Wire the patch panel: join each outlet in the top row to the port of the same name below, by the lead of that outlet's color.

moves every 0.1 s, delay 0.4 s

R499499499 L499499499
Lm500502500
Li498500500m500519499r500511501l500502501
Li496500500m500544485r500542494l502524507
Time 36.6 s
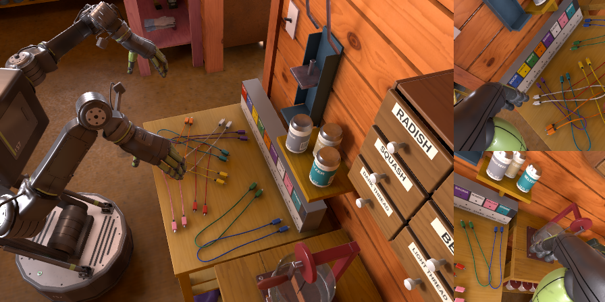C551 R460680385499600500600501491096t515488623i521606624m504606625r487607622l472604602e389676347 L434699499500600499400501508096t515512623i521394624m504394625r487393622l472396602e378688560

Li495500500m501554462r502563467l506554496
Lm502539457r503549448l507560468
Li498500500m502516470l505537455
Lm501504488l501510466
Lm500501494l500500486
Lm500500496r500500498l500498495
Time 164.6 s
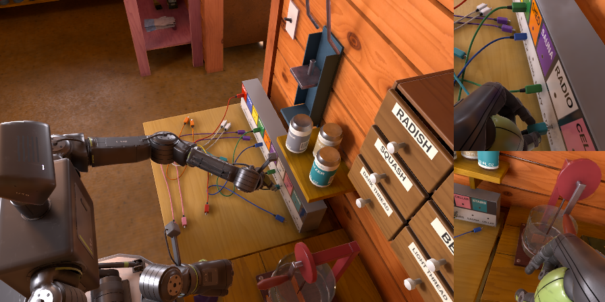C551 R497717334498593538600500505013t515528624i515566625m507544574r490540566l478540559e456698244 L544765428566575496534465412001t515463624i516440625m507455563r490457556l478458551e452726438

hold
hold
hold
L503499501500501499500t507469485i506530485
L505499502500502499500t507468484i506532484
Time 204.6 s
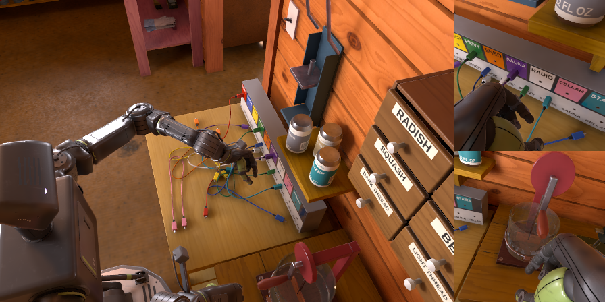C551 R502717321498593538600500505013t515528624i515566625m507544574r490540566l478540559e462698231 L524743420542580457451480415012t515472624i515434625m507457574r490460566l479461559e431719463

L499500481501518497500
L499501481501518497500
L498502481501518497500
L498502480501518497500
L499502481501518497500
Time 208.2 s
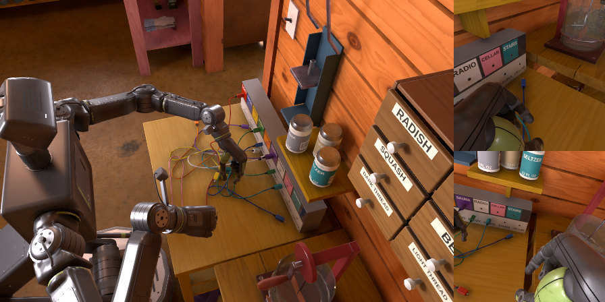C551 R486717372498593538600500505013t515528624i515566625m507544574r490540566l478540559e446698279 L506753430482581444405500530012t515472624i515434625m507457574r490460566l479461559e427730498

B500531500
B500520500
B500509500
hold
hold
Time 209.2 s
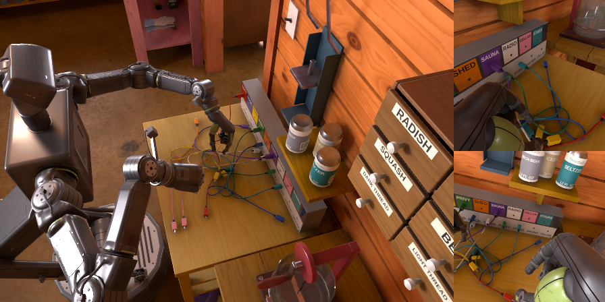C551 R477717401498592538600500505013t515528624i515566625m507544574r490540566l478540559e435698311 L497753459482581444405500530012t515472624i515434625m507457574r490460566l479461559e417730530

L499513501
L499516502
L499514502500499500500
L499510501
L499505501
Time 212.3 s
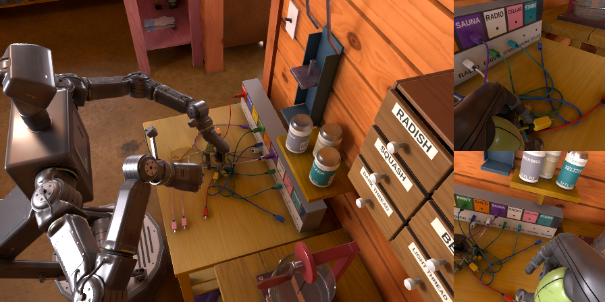C551 R477717401498593538600500505013t515528624i515566625m507544574r490540566l478540559e436698311 L492772452484581444404500527012t515472624i515434625m507457574r490460566l479461559e414740529

L498499500
L498499501500499500500
hold
L499499500
Li500501501
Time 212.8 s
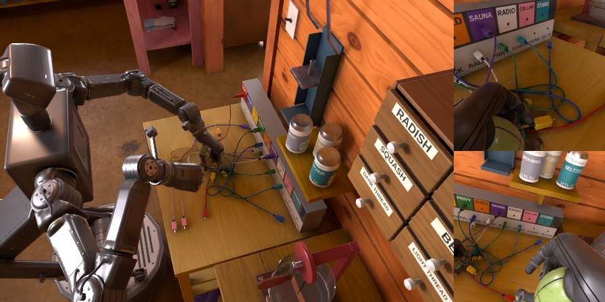C551 R477717401498593538600500505013t515528624i515566625m507544574r490540566l478540559e436698311 L489773452492581442401500515012t515472624i515434625m507457574r490460566l479461559e410741532

hold
hold
hold
L501499499
L502500496i499501499
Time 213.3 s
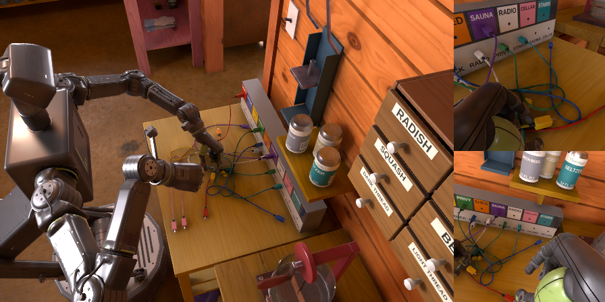C551 R477717401498593538600500505013t515528624i515566625m507544574r490540566l478540559e436698311 L489773452492581442401500514012t515472624i515434626m507457574r490460566l479461559e410741532

L502501494
L500502494500499500500
L499501495
L499501496500499500500i500499500
hold
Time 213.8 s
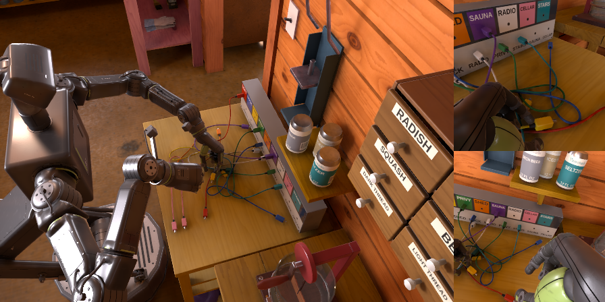C551 R477717401498593538600500505013t515528624i515566625m507544574r490540566l478540559e436698311 L490774451492581442401500514012t515472624i515435626m507457574r490460566l479461559e411741531

hold
hold
L499498498500501500500
L499497496500503500500
L499497494500504500500
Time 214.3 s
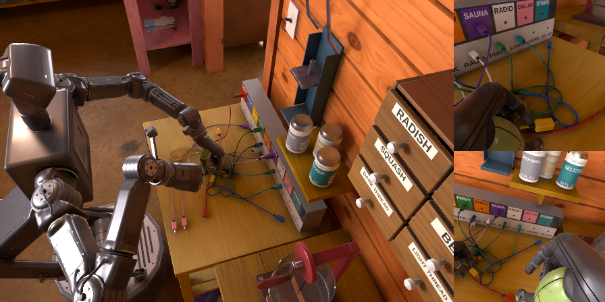C551 R477717401498593538600500505013t515528624i515566625m507544574r490540566l478540559e436698311 L490775448493581442401500512012t515472624i515435625m507456574r490460566l479461559e411742530

L500498494500503499500
L500500496500502499500
L499500498500502500500
L499500499
hold
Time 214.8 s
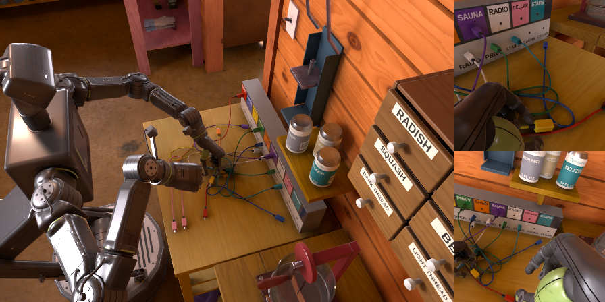C551 R477717401498593538600500505013t515528624i515566625m507544574r490540566l478540559e436698311 L490774447490581442401500516012t515472624i515435625m507456574r490460566l479461559e413741529

Li500499500
hold
Lt500496500i500504500
hold
Lt500496500i500505500
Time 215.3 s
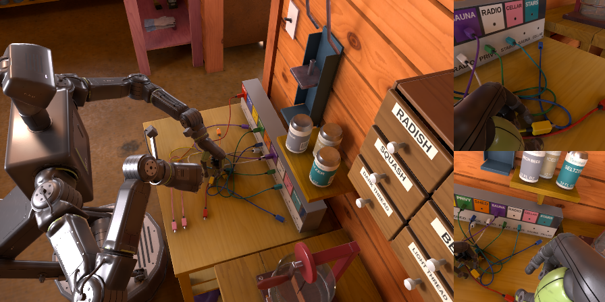C551 R477717401498593538600500505013t515528624i515566625m507544574r490540566l478540559e436698311 L490775445489581442402500519012t515472624i515435625m507456574r490460566l479461559e414742528

Lt500497500i501505500
Lt500497500i501505500
Lt500497500i500501500
Li500504498
Lt501492498i502510497m500500498r500499498l500500498
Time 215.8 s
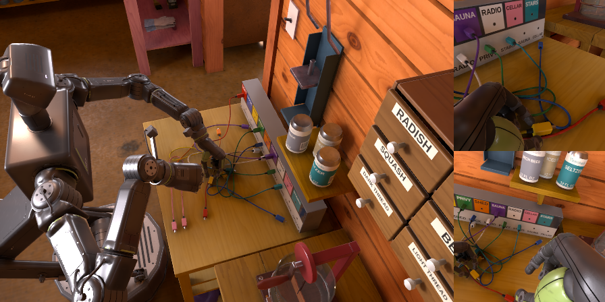C551 R477717401498593538600500505013t515528624i515566625m507544574r490540566l478540559e436698311 L490775445489581442402500519007t515468624i515438626m507456574r490460566l479461559e414742528

Lt501488496i502515495m500500497r500500497
Lt501487495m500500497r500500497l501500497
Lt501485495i502514495m500500497r500500497
Lm500500497r500500497l501500498
Lt501486496m500500497r500500497l500500498
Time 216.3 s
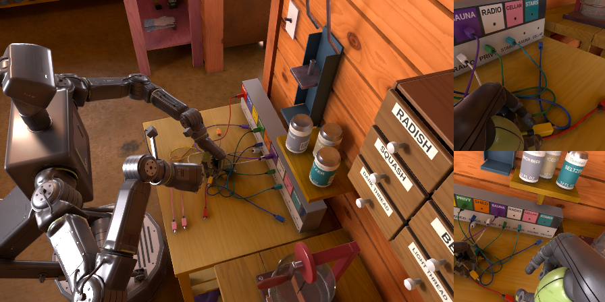C551 R477717401498593538600500505013t515528624i515566625m507544574r490540566l478540559e436698311 L490775445489581442402500519004t515467625i516441625m507456574r490460565l479461559e414742528

hold
Lm500500497r500499497l500500498
hold
Lm500500497r500499498l500499498
L499496501
L499492501m500499497r499499498
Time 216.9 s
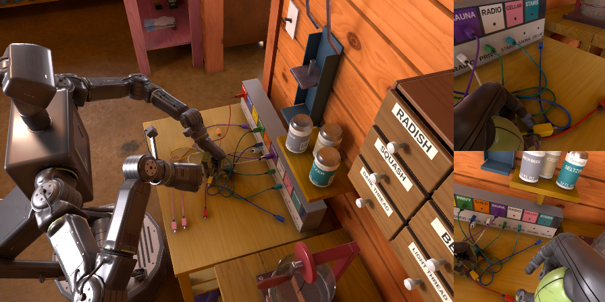C551 R477717401498593538600500505013t515528624i515566625m507544574r490540566l478540559e436698311 L490775445489581442402500518003t515467624i516442625m507456568r490460560l479461554e414742528

L499487502
L499484504r500499499l500499499
L500484506
L501486507
L500492505
hold
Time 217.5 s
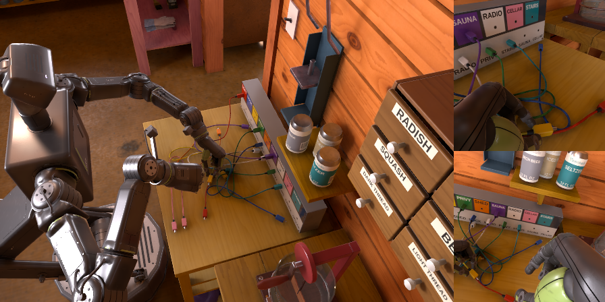C551 R477717401498593538600500505013t515528624i515566625m507544574r490540566l478540559e436698311 L490772445489581442402500518003t515467624i516442625m507455563r490458556l479459552e414740528

hold
L494497505499497500500t502482494i503517494r499499500
L489495510499494501500t504474489i505525488
L483492516498491502500t504472488i506528487e484497518
L478491520497488502500t504471487i506528486e478496523
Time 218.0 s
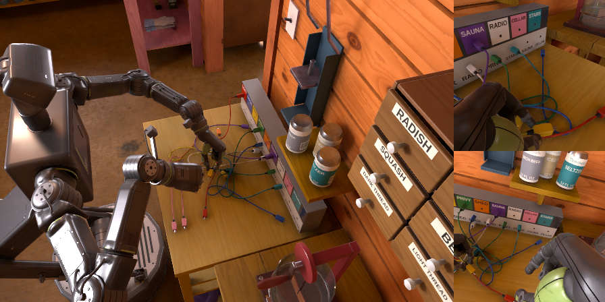C551 R477717401498593538600500505013t515528624i515566625m507544574r490540566l478540559e436698311 L491767448489581442402500519003t515467624i516442625m507455563r490458556l478459551e414738530

L473489525497485503500e471499525
L469488529497484503500e467499525
L468488531497483503500e464497525
L469488531496482503500e463495523
L470488532496482503500
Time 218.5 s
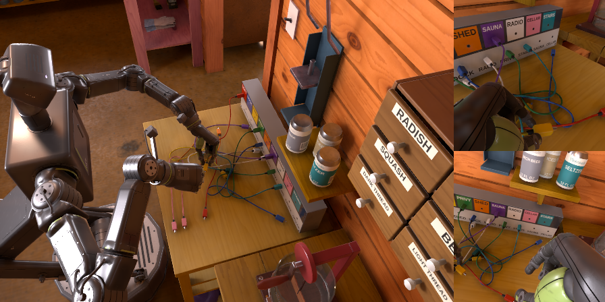C551 R477717401498593538600500505013t515528624i515566625m507544574r490540566l478540559e436698311 L484764454496579439400498505002t515466624i516442625m507455563r490457556l478459551e407737537

L471488532496482503500
L471489532496482502500
L472490533497482502500
L474490534497482503500
L476491535497482503500
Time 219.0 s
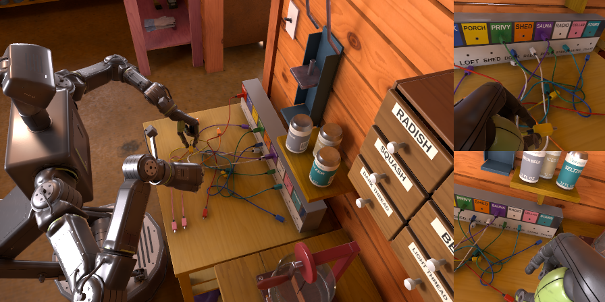C551 R477717401498593538600500505013t515528624i515566625m507544574r490540566l478540559e436698311 L469758470513575435404493472002t515465624i516442625m507455563r490457556l478459551e387735550

L479492536498482502500
L484494536498482502500
L494497532498482503500
L504500527498482503500
L514503523498482502500
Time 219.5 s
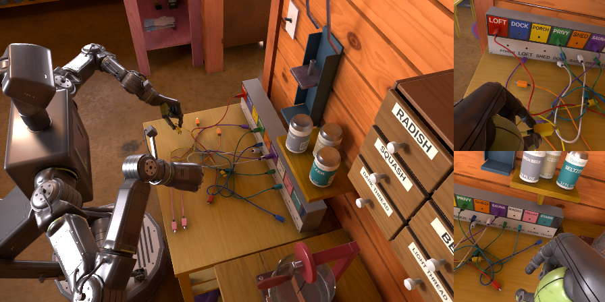C551 R477717401498593538600500505013t515528624i515566625m507544574r490540566l478540559e436698311 L455752489533572439420487442002t515465624i516442625m507455563r490457556l478459551e366727558

L520505520498482502500e520512498
L524506517497482502500e528515495
L527507515497482501500e532518492
L530508513498481501500e536520490
L532508512498481501500
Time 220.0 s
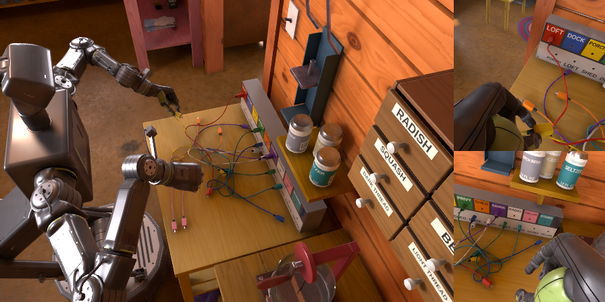C551 R477717401498593538600500505013t515528624i515566625m507544574r490540566l478540559e436698311 L454751506549571450445481419002t515465624i516442625m507455563r490457556l478459551e359723559

L534509511498482501500
L536510510497482500500
L538510509497481500500
L539510509498481500500e540510477
L539511508498482500500e539506476
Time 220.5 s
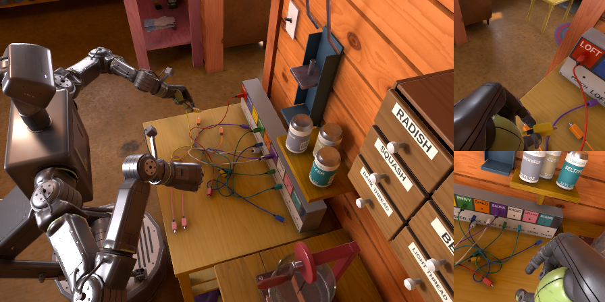C551 R477717401498593538600500505013t515528624i515566625m507544574r490540566l478540559e436698311 L470755515562570465476475406002t515465624i516442625m507455563r490457556l478459551e376733554

L539510508497482499500e538505473
L535509506497484499500e533504474
L530507505498487499500e528501476
L523505504499490499500e522499480
L517504503499492499500
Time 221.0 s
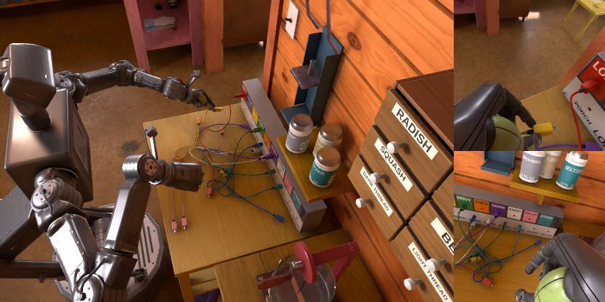C551 R477717401498593538600500505013t515528624i515566625m507544574r490540566l478540559e436698311 L491762521571569485510470405002t515465624i516442625m507455563r490457556l478459551e398740543

L512503502499494499500
L508501502500496500500
L503500502500498500500
Lt503472488i506529486
L499499500
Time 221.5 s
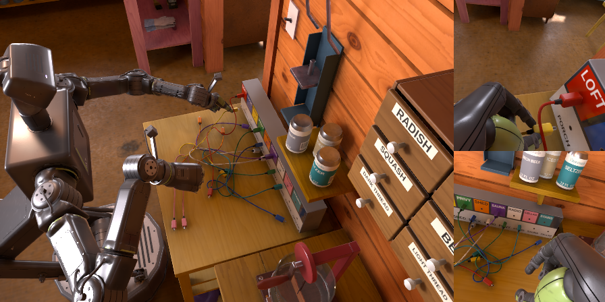C551 R477717401498593538600500505013t515528624i515566625m507544574r490540566l478540559e436698311 L507766524573568499531466411002t515465624i516442625m507455563r490457556l478459551e412740531

hold
hold
L499499501
L501499500500500499500
L504498498500499499500
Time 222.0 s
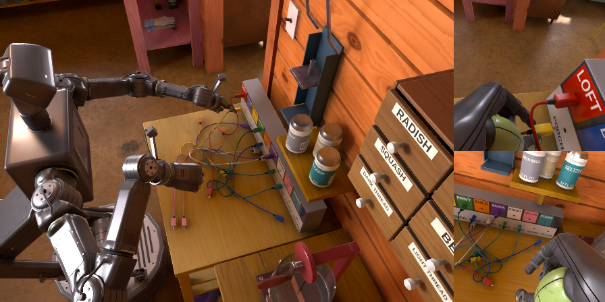C551 R477717401498593538600500505013t515528624i515566625m507544574r490540566l478540559e436698311 L509767524573568502534465413002t515465624i516442625m507455563r490457556l478459551e414740528

L505498498500499499500
L504498500
L503499501
L503499501
L503499502
L502498502
L502498502
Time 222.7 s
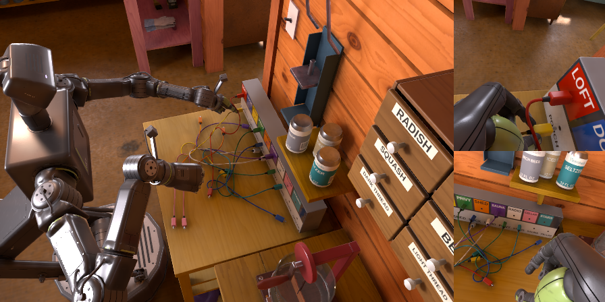C551 R477717401498593538600500505013t515528624i515566625m507544574r490540566l478540559e436698311 L512766524574567502535465413002t515465624i516442625m507455563r490457556l478459551e416740527

L503499502
L504499501
L503499501
hold
hold
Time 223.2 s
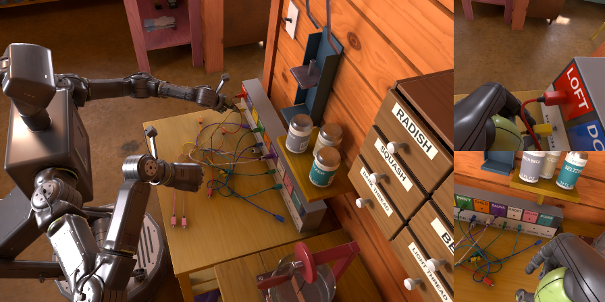C551 R477717401498593538600500505013t515528624i515566625m507544574r490540566l478540559e436698311 L513766524574567502535465413002t514465624i516442625m507455563r490457556l478459551e417739526

hold
L505500499500498500500t506469486i507533483
L508500498500497500500
L509499498500498500500t507468485
L509499499500499500500i507534482
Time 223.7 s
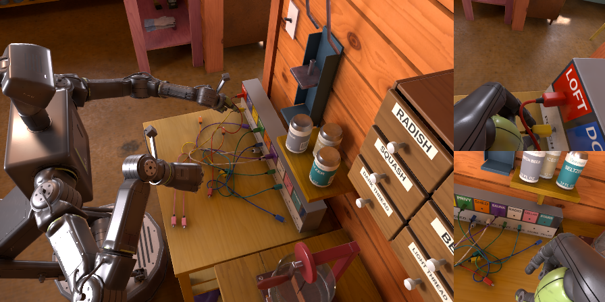C551 R477717401498593538600500505013t515528624i515566625m507544574r490540566l478540559e436698311 L513766524574567503535465413002t513465624i516442625m507455563r490457556l478459551e417739525

L507499499
L508498500
L508498500
hold
hold
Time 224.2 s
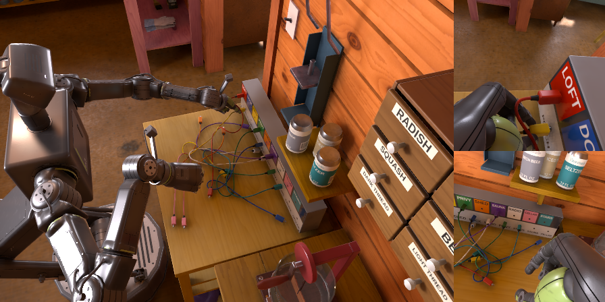C551 R477717401498593538600500505013t515528624i515566625m507544574r490540566l478540559e436698311 L515767524573568505539466414001t510464623i516441626m507455563r490457556l478459551e420738522

hold
hold
L502499500t508471487i506533483
L499499501t507482493i504520491m500500502r500501502l500500501
Lt505499500i500502498m500501508r500501504l500501503
Lt504508501i498493499m499501507r500502505l501502507
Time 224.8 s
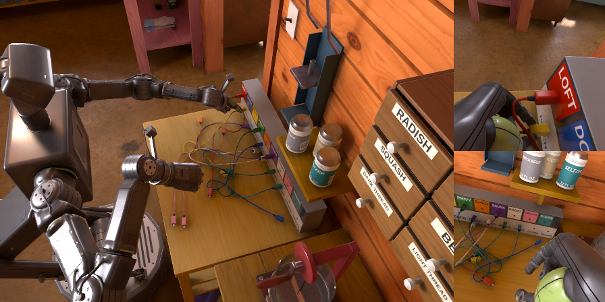C551 R477717401498593538600500505013t515528624i515566625m507544574r490540566l478540559e436698311 L516766524573568506539466415001t510464623i516441626m507455563r490457556l478459551e421737521

L499498500t504509501i497493500m499500506r500501504l501501504
L497497500t503508501i498493500m500499503
Li499498500m500500502r500500502l500500502
Lt500501500m500500502r500500502
Lt499499500i500501500r500500502
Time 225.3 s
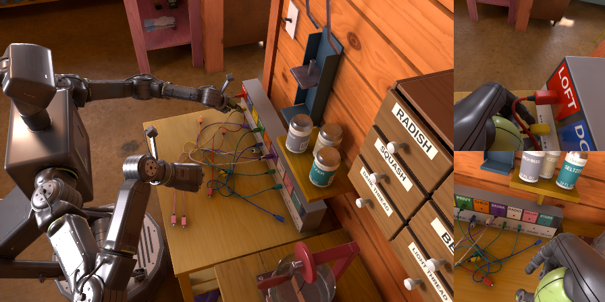C551 R477717401498593538600500505013t515528624i515566625m507544574r490540566l478540559e436698311 L516766524573568505538466414007t514468624i516437625m506456570r490459561l478460556e420738522

Lm500500501r500500502l501500501
Rt500505500i500495500 Lt500499500m500501501
R501501502500503500500 L496496500
R503503504500506500500i501495500 L491493500r500501501
R505506506499508500500t500504500i501496500 L486489499e495497510
R508508508498511500500t501504499i501496499 L482485498
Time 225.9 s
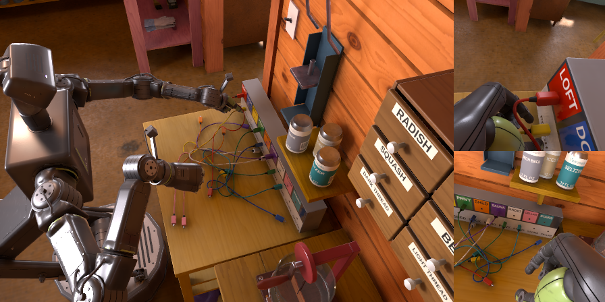C551 R477717401498593538600500505012t515528624i515566625m507544574r490540566l478540559e436698311 L516766524573568505538465414013t515473624i515434625m506456573r490459565l479460559e420738523

R510510510498514500500t501514495i502486495m500500498r500500498l501500499 L477480497500503501500
R512512511499516499500t500505499i500495499m499500500r499500500l501499500 L472478496500506502500
R512513512499517499500t501513495i502487495m500500498r500500498l501500499 L470479495501511503500
R512513512498518500500t502514495i503486494m500500497r500500497l500500497 L471481494502515504500
R513512512498518501500t500497501i500503501m500500501r500501500l500500501 L472483495503518505500
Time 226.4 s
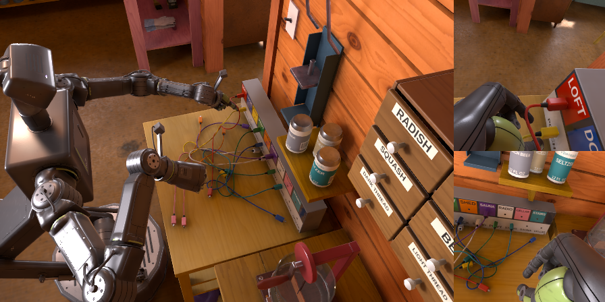C551 R481720404503593536599501490000t515535624i516558625m507544574r490540566l478540559e440697315 L509760523573568505538466414012t515473624i515434625m506457574r490460566l479460559e417737527

R513513512498517500500i499503501m500500499r500501500l500500499 L474484495503518505500e481489521
R513513511498517500500t499493502i498507502m500500503r500500502l500500502 L475483495503518505500
R513513511499517500500t499496502i498505502r500500502 L476481494504518505500
R513513511499518501500i499503501e515493530 L477481494504518504500
R513513511499518501500r500500501e512487530 L477480495504517504500
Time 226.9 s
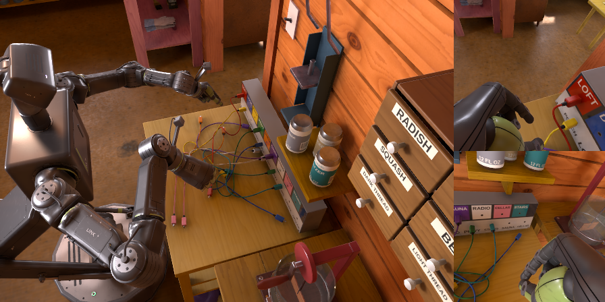C551 R489728410514594531591500458000t516540623i518553624m506544572r490540564l479539558e453695329 L494750520567573490517471406012t515473624i515434625m506457574r490460566l479460559e407736537

R513512511499517501500e511490532 L477479496504517504500
R513512511499517501500e510491532 L478478495505518503500
R513513511499517501500e508490533 L479478494505518503500
R514513511499517501500e507492534 L478479495505517503500
R514513510499517501500e506495534 L478478495505517503500
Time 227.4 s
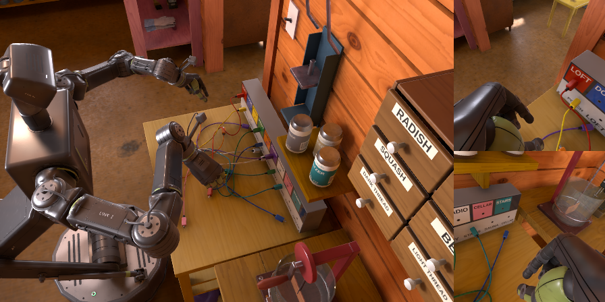C551 R497736416522595523572500431001t515535625i516558625m506544574r490540566l478539559e462692345 L481741516555580475487478403012t515473624i515434625m506457574r490460566l479460559e398730547

R514513510499517501500e504494534 L478477495505517502500
R514513510499517501500e503497534 L478479494505517502500
R513512511500517501500e502499534 L478479493506518502500
R511511509500515501500e500498531 L477481493506518501500
R510509507500512501500e499498527 L476483493506517501500
